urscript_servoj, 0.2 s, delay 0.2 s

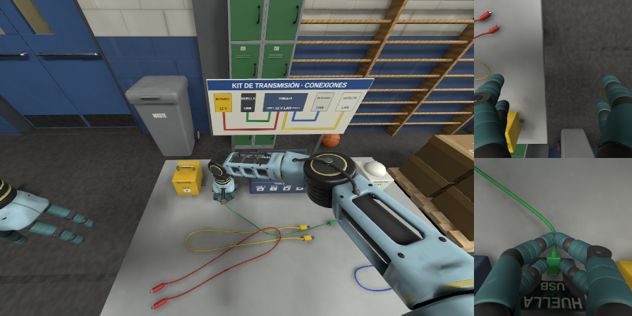R joints 81 -3 -109 60 89 -68 -29, 501 49 48, 5 0 -100, -6 100 0, 0, tips 19 -2 131, 19 7 131, -19 14 130, -19 -13 130. L joints 91 113 -80 132 97 -98 -71, 284 429 254, 0 0 -100, 0 100 0, 112, tips 19 66 131, 19 -66 131, -19 -66 131, -19 66 131. Torso joints 737. Base. Camera 133 1 640, 72 -1 -70, -1 -100 0
servoj([1.4217, -0.0483, -1.9103, 1.0446, 1.5588, -1.1822, -0.5043]) # right
rq_move(255) # right
set_thumb([0.019, -0.002, 0.131]) # right
set_index([0.019, 0.007, 0.131]) # right
set_middle([-0.019, 0.014, 0.130]) # right
set_ring([-0.019, -0.013, 0.130]) # right
servoj([1.5918, 1.9663, -1.4012, 2.2975, 1.6850, -1.7141, -1.2352]) # left
rq_move(0) # left
set_thumb([0.019, 0.066, 0.131]) # left
set_index([0.019, -0.066, 0.131]) # left
set_middle([-0.019, -0.066, 0.131]) # left
set_ring([-0.019, 0.066, 0.131]) # left
set_torso([0.737])
set_base([0.000, 0.000, 0.0000])

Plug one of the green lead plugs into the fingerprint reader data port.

servoj([1.3983, -0.0894, -1.8959, 0.9253, 1.5691, -1.1888, -0.5804]) # right
set_thumb([0.019, 0.028, 0.107]) # right
set_index([0.019, -0.036, 0.093]) # right
set_middle([-0.019, -0.027, 0.099]) # right
set_ring([-0.019, 0.027, 0.099]) # right
servoj([1.5893, 1.9567, -1.4032, 2.2893, 1.6830, -1.7132, -1.2339]) # left
